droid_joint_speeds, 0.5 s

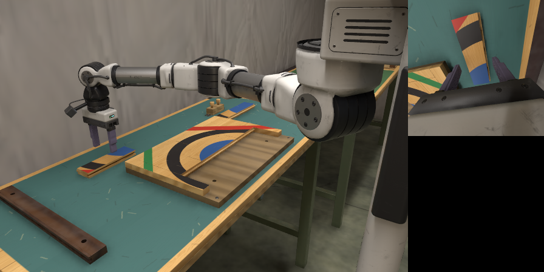R joints 28 87 -88 54 -94 90 115, 914 -13 65, 0 0 -100, 100 1 0, 72. Torso joints 686. Base. Camera 92 566 488, 55 -74 -39, -81 -59 -3

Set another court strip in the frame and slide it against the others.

[-0.01, -0.09, -0.05, -0.03, -0.05, -0.10, -0.02, 0.35, 0.000, 0.000, 0.000, 0.000]
